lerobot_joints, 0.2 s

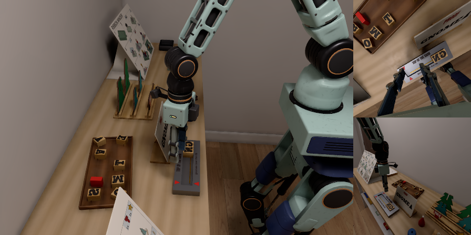R joints -6 32 10 120 -12 29 42, 427 108 911, -1 -1 -100, -29 -96 1, 50. Torso joints 418. Base. Camera 406 771 1489, 4 -82 -57, -100 -6 3
{"j1.pos": -6.5, "j2.pos": 31.8, "j3.pos": 10.4, "j4.pos": 120.1, "j5.pos": -11.8, "j6.pos": 29.5, "j7.pos": 42.4, "grip.pos": 36, "t1.pos": 418.3, "forward.pos": 0.0, "left.pos": 0.0, "turn_left.pos": 0.0}

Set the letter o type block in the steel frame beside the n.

{"j1.pos": -4.6, "j2.pos": 35.3, "j3.pos": 15.0, "j4.pos": 114.0, "j5.pos": -16.2, "j6.pos": 33.0, "j7.pos": 29.3, "grip.pos": 36, "t1.pos": 418.3, "forward.pos": 0.0, "left.pos": 0.1, "turn_left.pos": 0.0}
